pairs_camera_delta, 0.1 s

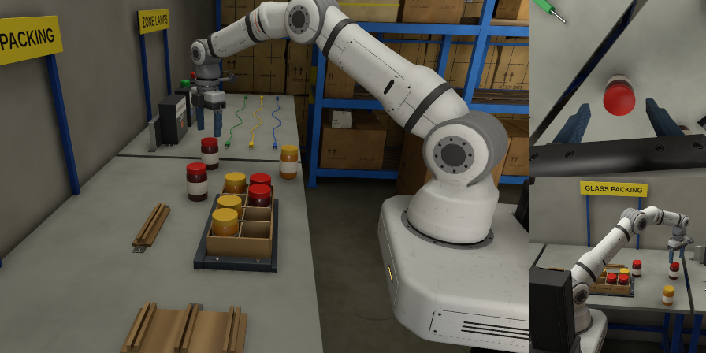R -168 -142 1182, -3 91 41, 68 32 -66, 76. Base. Camera 479, 2 -91 -41

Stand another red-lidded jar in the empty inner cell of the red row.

position x=+0 y=+10 z=+3 rotation rx=+0.1 ry=-0.1 rz=+0.1 | base forward=+0 left=+0 turn_left=+0.0
